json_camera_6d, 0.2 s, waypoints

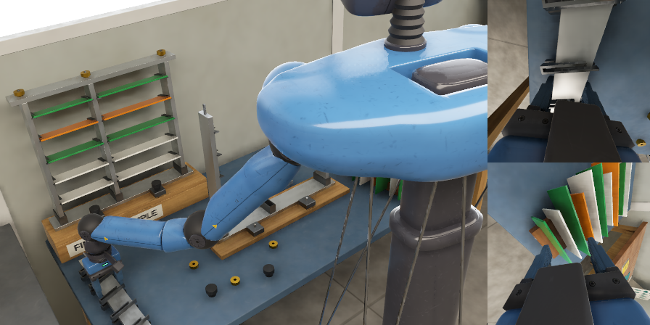R 574 -4 1691, -10 39 92, -33 -88 34, 73. L -392 365 1455, 7 85 52, 80 -36 49, 56. Base. Camera 1074, -7 -85 -52
{"right": {"position": [0.574, -0.004, 1.691], "rotation": [-0.940, 0.267, -0.211, -0.327, -0.882, 0.340], "gripper": 0.073}, "left": {"position": [-0.392, 0.365, 1.455], "rotation": [-0.602, -0.381, 0.702, 0.796, -0.362, 0.485], "gripper": 0.056}, "base": [0.000, 0.000, 0.000]}

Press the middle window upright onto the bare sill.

{"right": {"position": [0.539, -0.012, 1.686], "rotation": [-0.906, 0.371, -0.206, -0.417, -0.866, 0.276], "gripper": 0.073}, "left": {"position": [-0.396, 0.332, 1.436], "rotation": [-0.602, -0.387, 0.698, 0.796, -0.359, 0.487], "gripper": 0.046}, "base": [0.000, 0.000, 0.000]}
